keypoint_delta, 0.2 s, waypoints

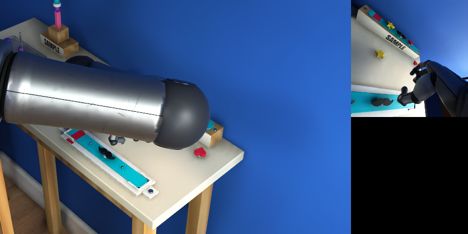R -32 769 828, 2 100 -4, 96 0 29, 22, tips 13 15 90, 14 64 91, 5 36 62, -8 34 55. Base. Camera 1612, 4 65 76, 100 -6 0

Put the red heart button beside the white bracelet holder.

R538501487493499550505498520t500499500i500500500m500500501r499500500 B500500500
